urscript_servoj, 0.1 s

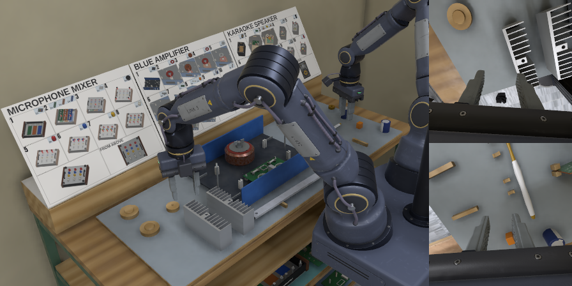R joints 19 27 0 105 -27 45 -71, 426 -348 937, 0 0 -100, 95 -32 0, 32. L joints 38 18 20 100 -29 59 -30, 411 391 1013, 0 0 -100, -44 -90 0, 46. Torso joints 564. Base. Camera -377 949 1730, 65 -55 -51, -67 -74 -6
servoj([0.3275, 0.4659, 0.0027, 1.8348, -0.4734, 0.7828, -1.2420]) # right
rq_move(181) # right
servoj([0.6554, 0.3096, 0.3481, 1.7540, -0.5087, 1.0373, -0.5299]) # left
rq_move(148) # left
set_torso([0.564])
set_base([0.000, 0.000, 0.0000])

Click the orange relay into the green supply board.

servoj([0.4897, 0.4724, 0.0473, 1.7708, -0.4714, 0.8008, -1.5893]) # right
servoj([0.6547, 0.3099, 0.3479, 1.7541, -0.5099, 1.0371, -0.5288]) # left
set_base([0.000, 0.000, -0.0002])
